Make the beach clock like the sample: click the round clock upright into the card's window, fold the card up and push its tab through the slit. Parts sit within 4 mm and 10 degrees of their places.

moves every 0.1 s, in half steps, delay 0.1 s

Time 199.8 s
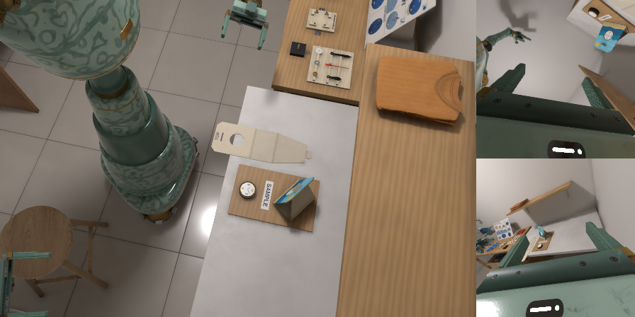C567 R399725274600508506504519402110e342681331 L505750459478506403595523480110e459703507

hold
R500502500 L500504500e500504503
R500512500e500512500 L500514500e499512507
R500526500e500526500 L499526502e499526510
R500540500e504538498 L499540502e502536510
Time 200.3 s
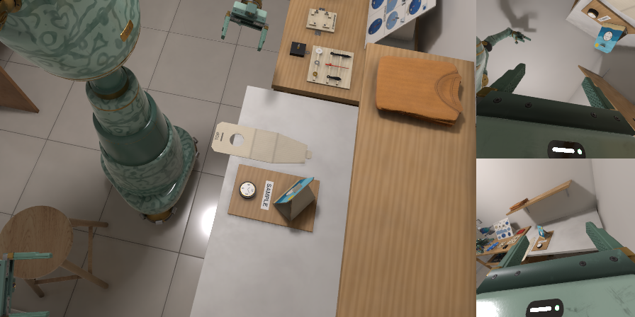C567 R400727274600508506504519402110e342683331 L504753459478507403595523480110e459706508

R500550500e508546497 L502550501e512536505
R500554500e510546495 L502552501e514536502
R500546500e504544498 L500546500e506540502
R500540500e500540500 L500542500e499542504
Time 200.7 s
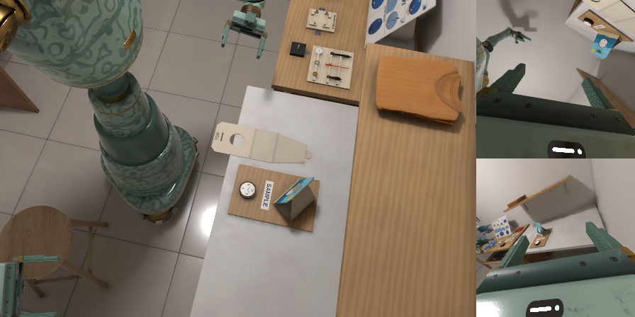C567 R400738274600508506504519402110e344693331 L504764459478506403595523480110e461714508

R499540502e500540500 L500540500e498544506
R499542502e500542500 L500542500e498544506
R500542500e500542500 L502542501e498546506
R500542500e500542500 L502542501e498546506
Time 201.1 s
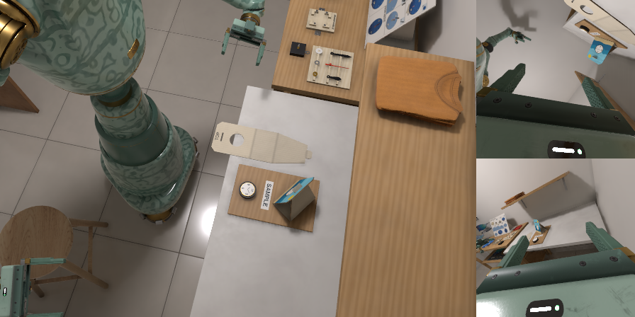C567 R400747274600508506504519402110e344702331 L505773459478506403595523480110e461723510

R500544500e501542498 L500544500e498546506
R499544502e503542500 L500544500e496546507
R498542499e502542501 L500542500e495546509
R498538499e499542502 L500538500e492548512
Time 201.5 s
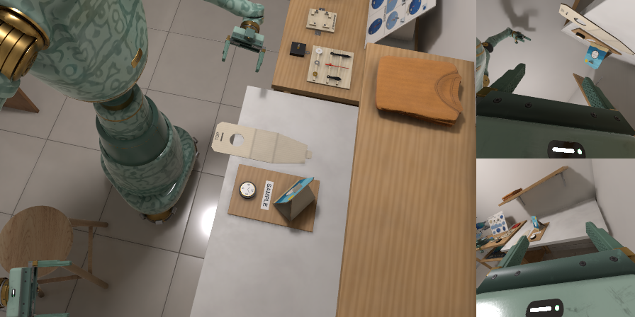C567 R399757274600508506504519402110e344711330 L505782459478506403595523480110e460733511

R500530500e489536504 L499530502e484548518
R500518500e492522503 L499518502e488532516
R500504500 L500504500e496510510
Le502496501
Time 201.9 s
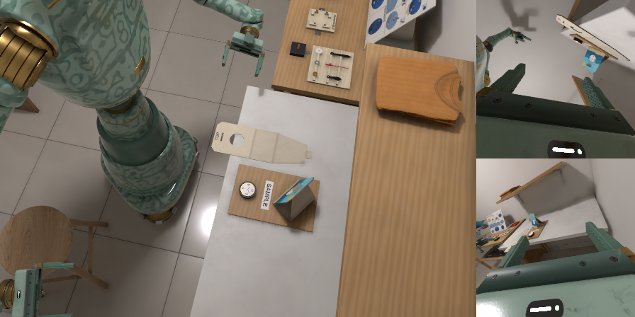C567 R399761274600508506504519402110e343716331 L505786459478506403595523480110e458740514

hold
hold
hold
hold
R506506502
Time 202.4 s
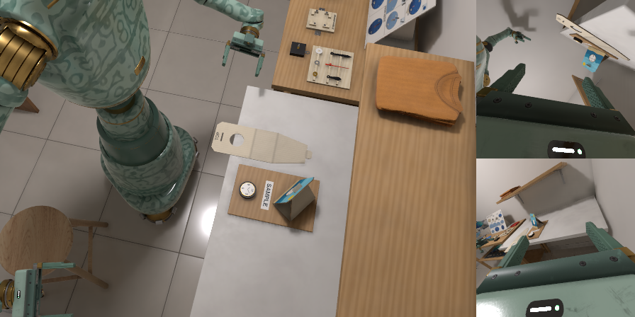C567 R400761274600508506504519402110e343716331 L505786459478506403595523480110e458740514

R520516504500502500500
R539526505500506500500e509514505
R556534506502508501500e513518506
R571544510503510503500e520524507
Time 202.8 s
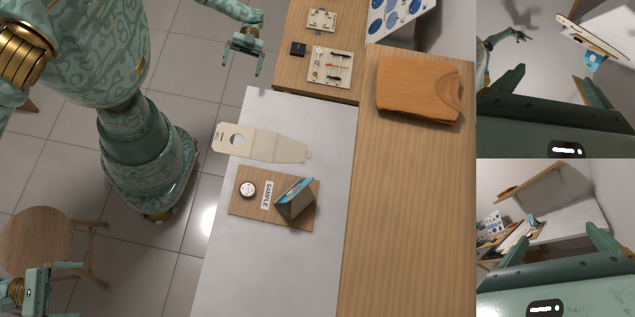C567 R407766275600508502501519402110e346719332 L505786459478506403595523480110e458740514

R589552514503512503500e529530509
R605556520506514502500e535534512
R621556526510514504500e540536512
R636556537513516506500e546538514
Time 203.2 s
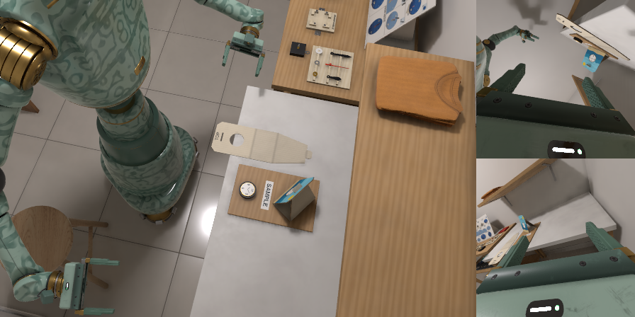C567 R429778278599509494492524403110e353726334 L505786458478506403595523480110e458740514

R645552547515516508500e552536514
R654548561519514509500e559534515
R661542575523512513500e565534514
R657532588525510514500e566528513
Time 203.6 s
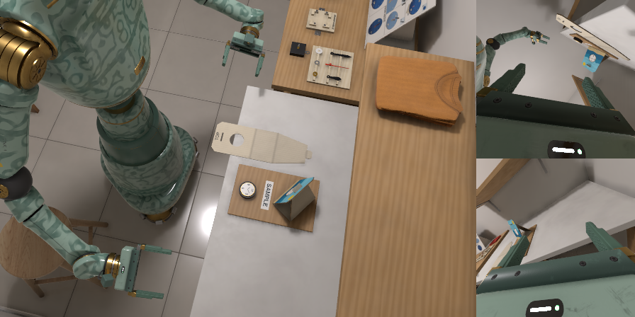C567 R461788290598516485480535409110e366734336 L505786458478506403595523480110e458740514

R653524605525506517500e569524513
R642516617525502520500e570518511
R633508628524498521500e573514511
R615500633520494523500
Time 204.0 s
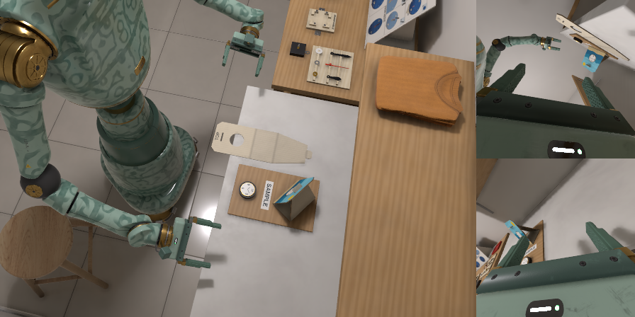C567 R492792313594531486472548417110e382739339 L505786459478506403595523480110e458740514

R596494633517490523500
R576490626514488523500
R558488612510488522500e554496505
R542488598507488519500
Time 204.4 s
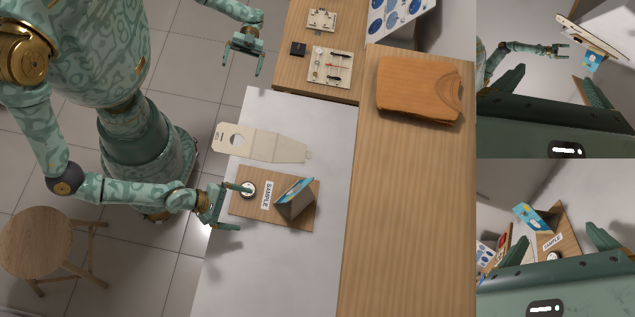C567 R510791339589546496470552420110e395739341 L505786459478506403595523480110e458740514

R529488585505488515500
R520490563504492511500
R510492540502494507500
R504496520
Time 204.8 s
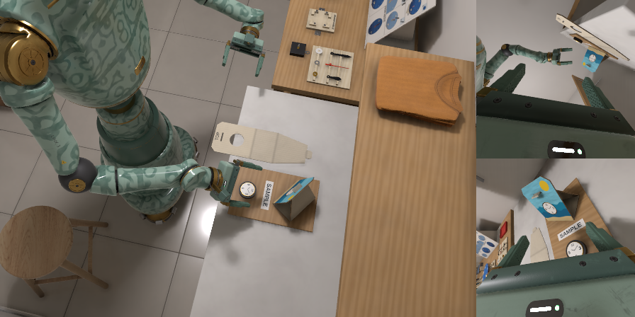C567 R516789353584554503470552420110e401739342 L505786459478506403595523480110e458740514

R500498506
hold
hold
hold
R497502500498502509500 L501496493498502487500
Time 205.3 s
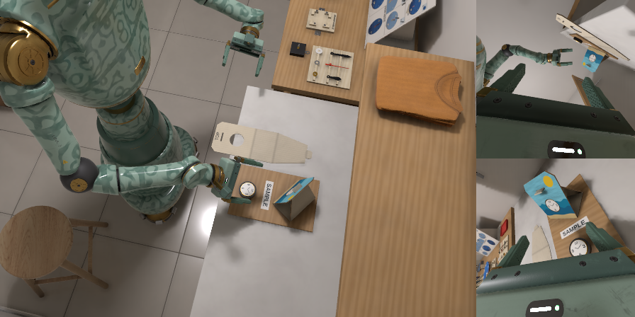C567 R516789354584554504470552420110e401738342 L505786459478506403595523480110e458740514

R495504503495504517500 L506494484494506476500
R493504505493506523500 L510492477492508469500
R493504505493506526500 L510490474492508466500
R490504505493506526500 L508488473492510464500
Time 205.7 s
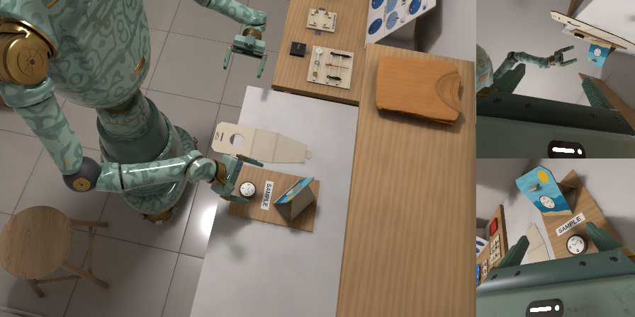C567 R515790354575566498460543419110e404738343 L506785454475506403597501475110e461739510

R489504506492508527500 L508490473493510462500
R489504506492508527500 L509490471492508464500
R490504505493508526470 L510490474492508464470
R490504505493508526500 L510490474492510464500
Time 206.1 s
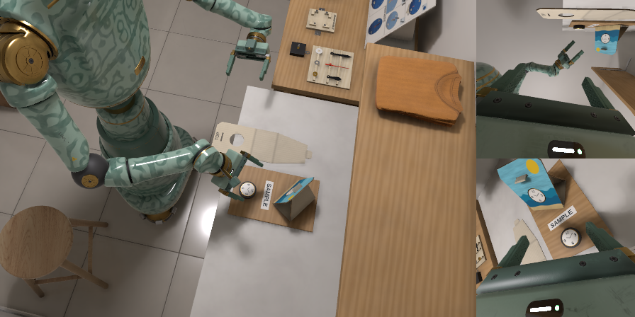C567 R512791355560579491448530420093e409738346 L508783448471508405592473470108e464738506

R489502504492508527500 L510490474492510464500
R490500505492508527500 L511490472492510464500
R489502506493508526500 L511490472492508464500
R488502505493508526500 L510492474492508464500
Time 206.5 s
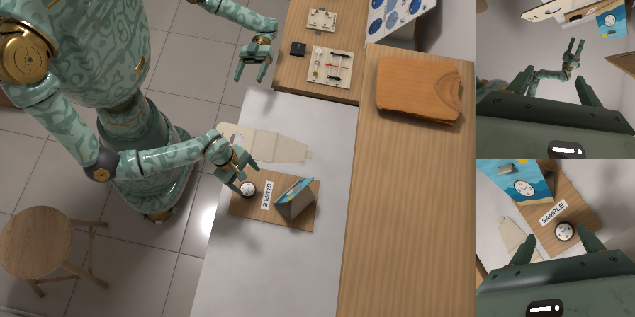C567 R510791357543589483439515422080e416737351 L510781442466510406578448466080e468736501

R488504505493508526500 L510490474492508464500
R493516502493508523500 L510490474492510466500
R497532500495506517500 L508492475492508469500
R503544497496504510500 L507494483496506475500
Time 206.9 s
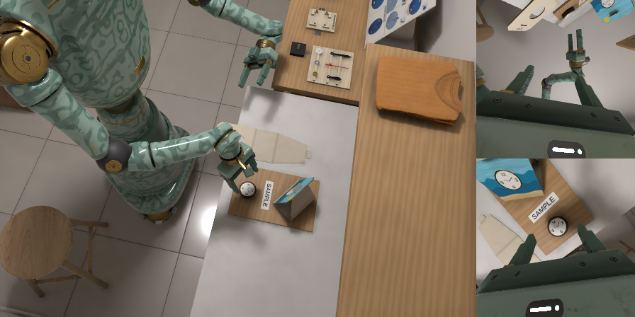C567 R509795357527594478433501426080e423735356 L513779437464513408561428466080e471735497

R505548494 L505496488497504482500
R504530495
L500498497
R500500500
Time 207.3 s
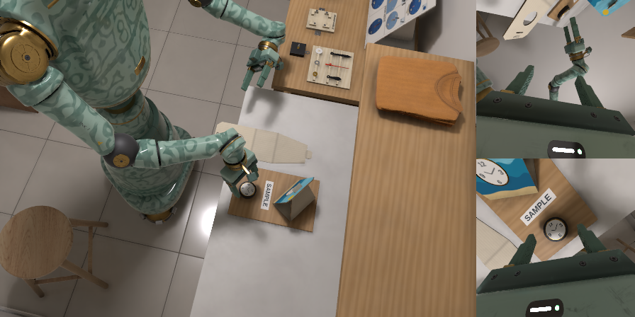C567 R509802356525594477433500426080e426734358 L513779435463515408554423466080e472734496

hold
hold
R502516501500502500500 L499500502
R503534500500504500500
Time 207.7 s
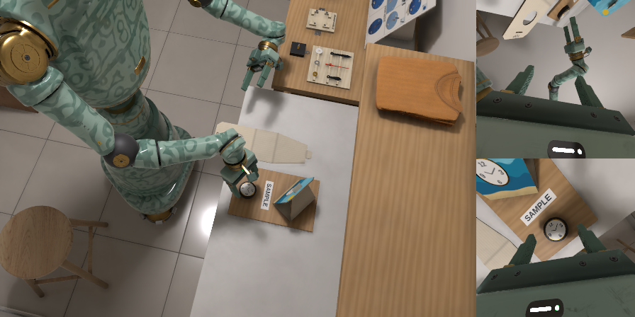C567 R509803356525594477432500427080e427734358 L513779435463515408554423466080e471734496

R506538500500504500500
R505534497
R503528497
R503518497
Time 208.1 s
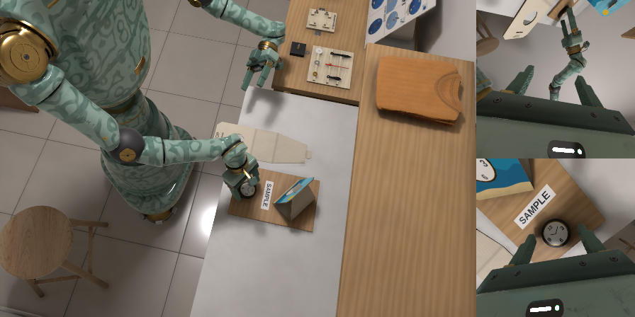C567 R510811356524594476431499428080e430733362 L513779435463515408554423466080e471734496

R501508498
hold
R499500502
hold
hold
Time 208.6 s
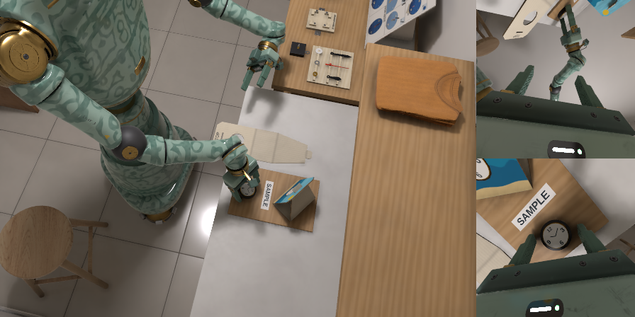C567 R511812356524594476431500428080e431732362 L513779435463515408554423466080e471734496

hold
R500498500500500500460
R500498500500500500460
R500498500500500500460
R499500502500500500490
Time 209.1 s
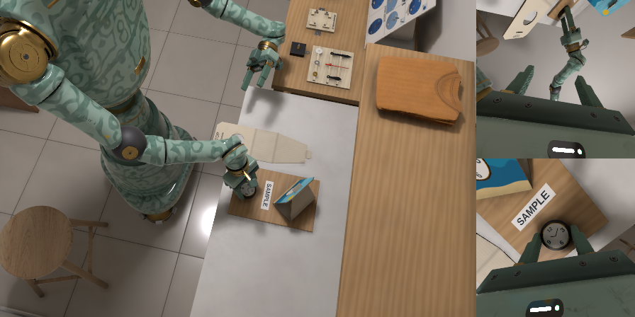C567 R511812356524594476431499428056e431732362 L513779435463515408554423466080e471734496

R499490502500500500490 L500496497497502495500
R499474502500500500490 L501494493493504483500
R498460499 L502490489490506475500
R498452499503500500500 L502486486488508468500
R500450506505500497500 L503486484487510467500
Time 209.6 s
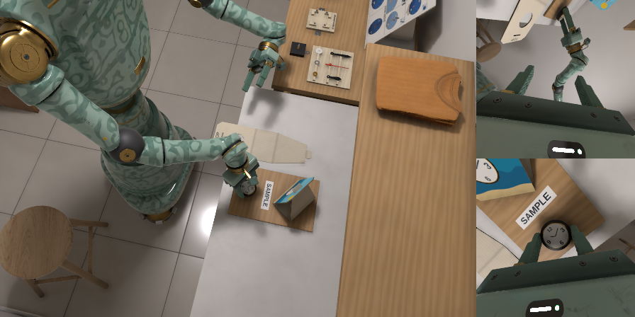C567 R511806356524594476431500428056e428733359 L514777434462515409542415469080e472734494

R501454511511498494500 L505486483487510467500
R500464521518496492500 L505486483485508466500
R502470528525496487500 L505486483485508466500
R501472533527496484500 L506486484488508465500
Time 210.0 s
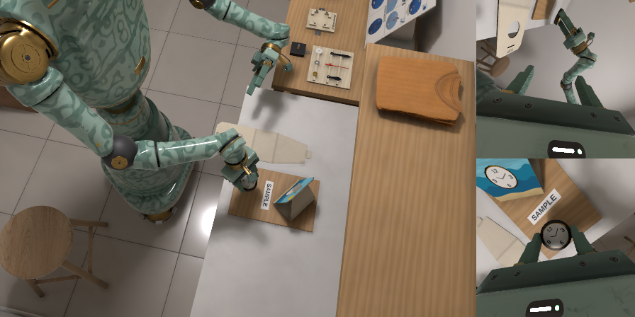C567 R511797359530594486432511427056e423735355 L515774430460515410517404477080e474732491

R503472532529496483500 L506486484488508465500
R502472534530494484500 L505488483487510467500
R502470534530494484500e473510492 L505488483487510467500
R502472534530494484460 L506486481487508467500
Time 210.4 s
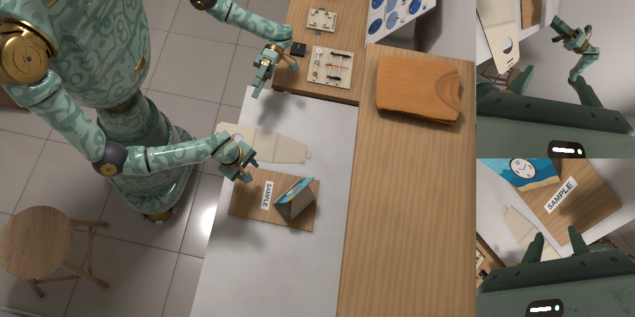C567 R512791366542591507438534430046e417737352 L516772426457516411492401486080e476730488

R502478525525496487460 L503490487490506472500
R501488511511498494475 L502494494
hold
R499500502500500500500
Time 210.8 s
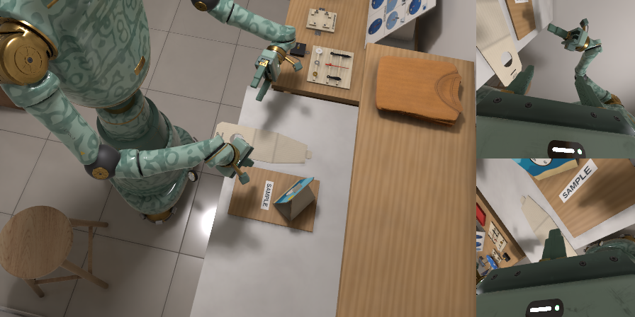C567 R512788370548586520442548434000e415738351 L517770424457517411476403493080e476730487

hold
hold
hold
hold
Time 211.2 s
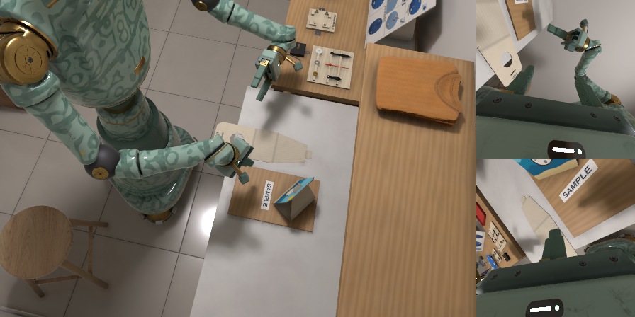C567 R512788370548586520442548434000e414738351 L517770424457517411476403493080e476730487

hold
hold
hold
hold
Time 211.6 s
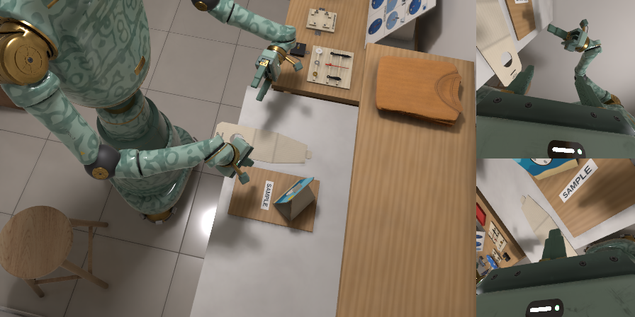C567 R512788370548586520442548434000e414738351 L517770424457517411476403493080e476730487

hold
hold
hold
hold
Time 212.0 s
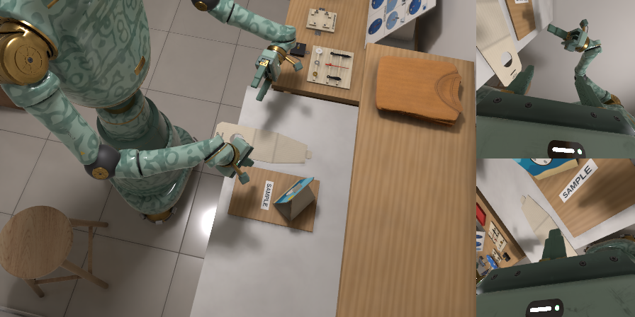C567 R512788370548586520442548434000e414738351 L517770424457517411476403493080e476730487

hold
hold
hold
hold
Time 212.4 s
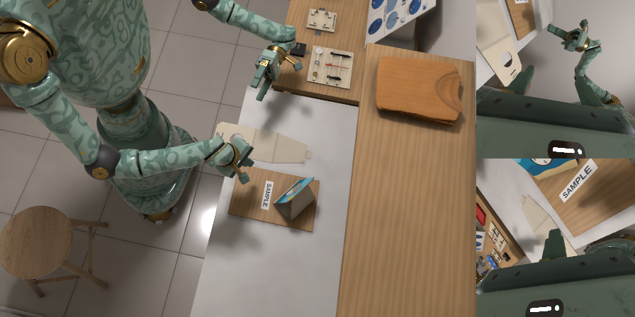C567 R512788370548586520442548434000e414738351 L517770424457517411476403493080e476730487

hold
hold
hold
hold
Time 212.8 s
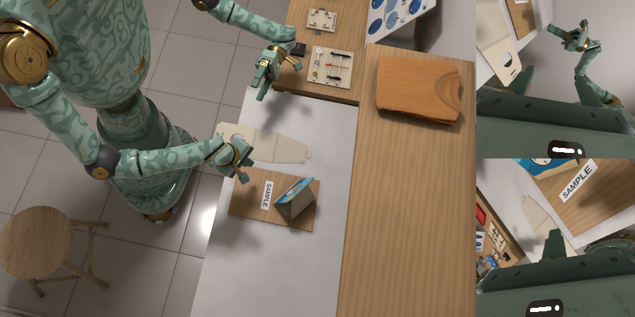C567 R512788370548586520442548434000e414738351 L517770424457517411476403493080e476730487

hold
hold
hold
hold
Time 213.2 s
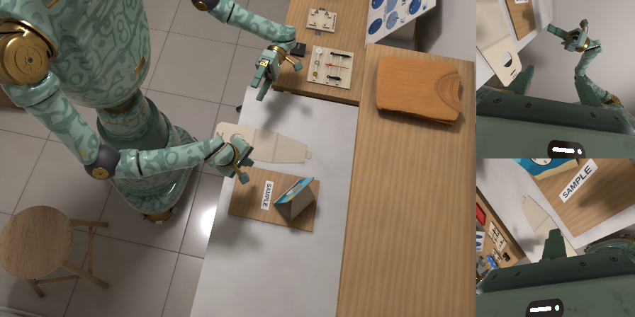C567 R512788370548586520442548434000e414738351 L517770424457517411476403493080e476730487

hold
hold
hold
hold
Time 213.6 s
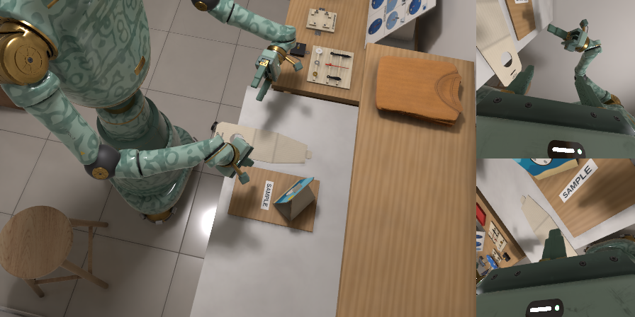C567 R512788370548586520442548434000e414738351 L517770424457517411476403493080e476730487

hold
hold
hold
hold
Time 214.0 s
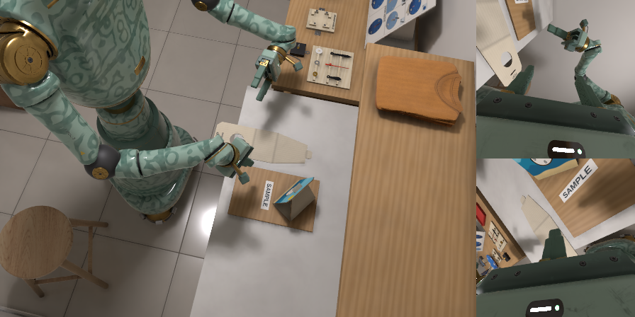C567 R512788370548586520442548434000e414738351 L517770424457517411476403493080e476730487

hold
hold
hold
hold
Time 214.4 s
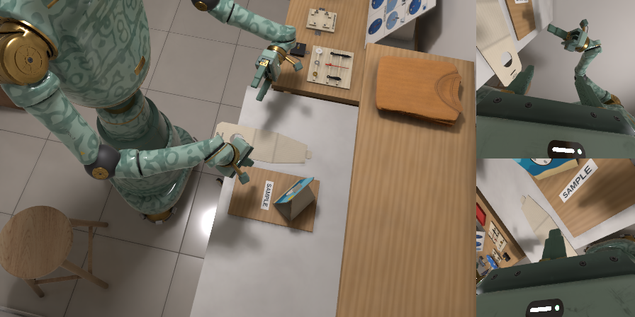C567 R512788370548586520442548434000e414738351 L517770424457517411476403493080e476730487

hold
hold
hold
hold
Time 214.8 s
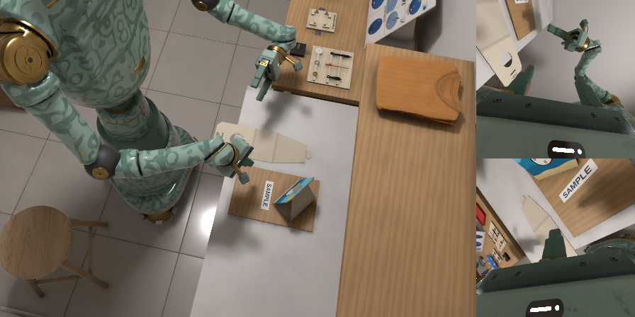C567 R512788370548586520442548434000e414738351 L517770424457517411476403493080e476730487

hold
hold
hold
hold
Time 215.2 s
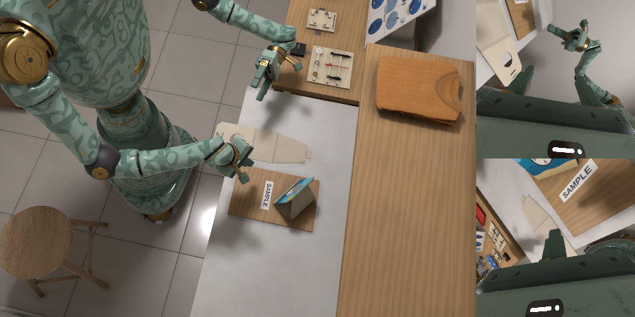C567 R512788370548586520442548434000e414738351 L517770424457517411476403493080e476730487

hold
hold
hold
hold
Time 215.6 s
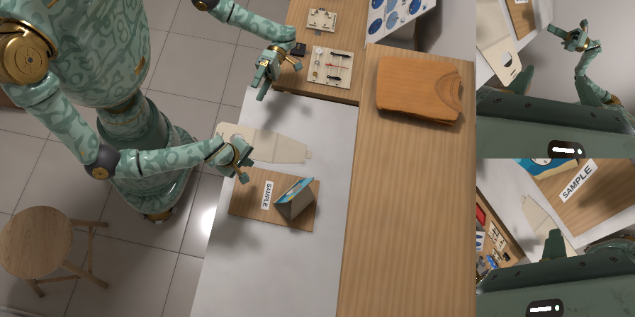C567 R512788370548586520442548434000e414738351 L517770424457517411476403493080e476730487

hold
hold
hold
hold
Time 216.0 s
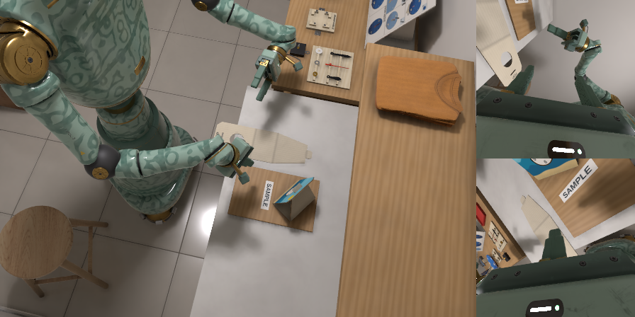C567 R512788370548586520442548434000e414738351 L517770424457517411476403493080e476730487

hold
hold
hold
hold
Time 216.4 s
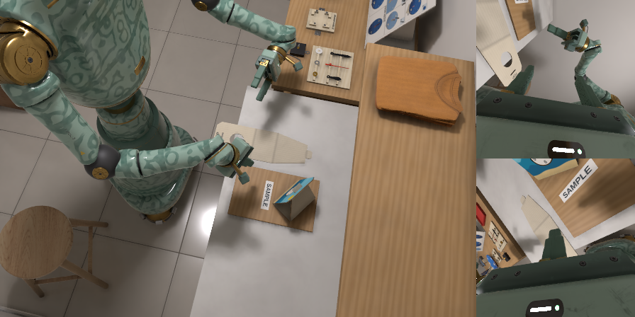C567 R512788370548586520442548434000e414738351 L517770424457517411476403493080e476730487

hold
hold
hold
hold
